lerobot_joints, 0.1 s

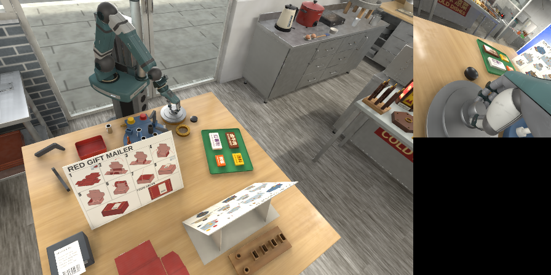R joints -84 12 122 7 1, 100 504 55, 0 3 -100, 12 99 2, 19, tips 15 28 124, 24 64 125, 5 62 125. Torso joints 475. Base. Camera 980 984 1007, -63 -17 -76, -41 90 13
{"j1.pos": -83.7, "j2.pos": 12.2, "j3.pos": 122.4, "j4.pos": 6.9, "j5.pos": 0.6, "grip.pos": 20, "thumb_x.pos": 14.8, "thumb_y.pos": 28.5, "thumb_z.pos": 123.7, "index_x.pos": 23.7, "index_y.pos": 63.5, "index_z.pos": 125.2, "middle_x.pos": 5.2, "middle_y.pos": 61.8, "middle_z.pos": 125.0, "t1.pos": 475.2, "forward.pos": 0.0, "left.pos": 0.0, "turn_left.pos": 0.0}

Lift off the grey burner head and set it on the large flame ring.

{"j1.pos": -83.8, "j2.pos": 12.3, "j3.pos": 122.4, "j4.pos": 7.1, "j5.pos": 0.6, "grip.pos": 21, "thumb_x.pos": 14.8, "thumb_y.pos": 26.4, "thumb_z.pos": 123.8, "index_x.pos": 23.1, "index_y.pos": 66.1, "index_z.pos": 125.2, "middle_x.pos": 5.2, "middle_y.pos": 63.8, "middle_z.pos": 125.0, "t1.pos": 475.2, "forward.pos": 0.0, "left.pos": 0.0, "turn_left.pos": 0.0}
